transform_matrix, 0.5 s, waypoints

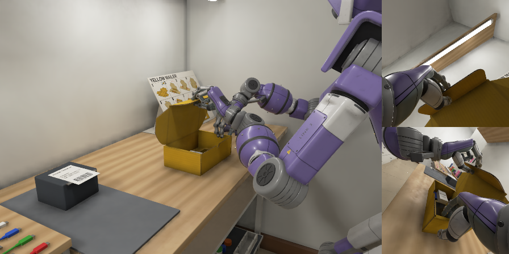R 525 -102 857, 8 19 -98, 38 90 21, 36, tips 15 22 124, 24 72 126, 7 75 127, -10 40 66. L 583 32 1010, 97 -5 -22, -22 1 -98, 3, tips 16 -36 124, 28 -54 124, 7 -54 125, -10 -43 55. Base. Camera 84 930 1214, 48 -83 -28, -86 -50 0
right matrix: -0.921 0.380 0.082 0.525 0.389 0.900 0.195 -0.102 0.000 0.211 -0.977 0.857; gripper: 0.036; thumb: 0.015 0.022 0.124; index: 0.024 0.072 0.126; middle: 0.007 0.075 0.127; ring: -0.010 0.040 0.066
left matrix: -0.051 -0.217 0.975 0.583 -0.999 0.009 -0.051 0.032 0.002 -0.976 -0.217 1.010; gripper: 0.003; thumb: 0.016 -0.036 0.124; index: 0.028 -0.054 0.124; middle: 0.007 -0.054 0.125; ring: -0.010 -0.043 0.055
base: 0.000 0.000 0.000

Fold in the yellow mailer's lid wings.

right matrix: -0.912 0.404 0.068 0.530 0.409 0.888 0.212 -0.107 0.026 0.221 -0.975 0.896; gripper: 0.035; middle: 0.007 0.072 0.125
left matrix: -0.053 -0.321 0.946 0.556 -0.999 0.015 -0.051 0.038 0.002 -0.947 -0.322 1.030; gripper: 0.039; thumb: 0.015 -0.022 0.124; index: 0.023 -0.078 0.123; middle: 0.006 -0.073 0.125; ring: -0.010 -0.040 0.065
